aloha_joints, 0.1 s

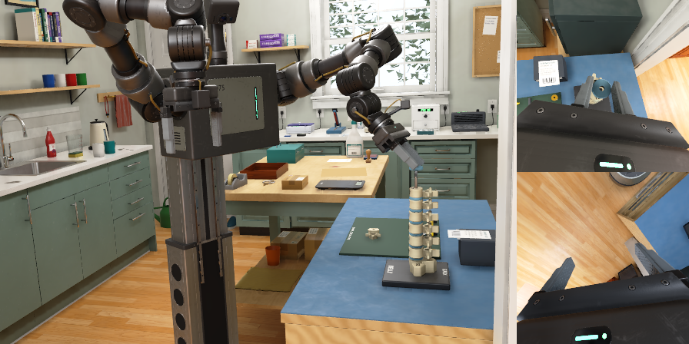R joints -32 138 34 104 -70 36 138, 481 -413 430, 0 0 -100, 0 100 0, 110. L joints 111 16 -118 106 -71 -31 10, 647 169 316, 70 13 -71, 19 -98 0, 34. Torso joints 916. Base. Camera 1450 -1097 577, -74 65 -18, 67 74 -5
[1.938, 0.275, -2.061, 1.842, -1.237, -0.537, 0.181, 0.30, -0.560, 2.416, 0.597, 1.820, -1.224, 0.623, 2.416, 1.00, 0.916, 0.000, 0.000, 0.000]

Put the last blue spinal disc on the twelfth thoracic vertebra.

[1.925, 0.271, -2.065, 1.836, -1.232, -0.548, 0.180, 0.21, -0.560, 2.415, 0.596, 1.819, -1.224, 0.623, 2.414, 1.00, 0.916, 0.000, 0.000, 0.000]
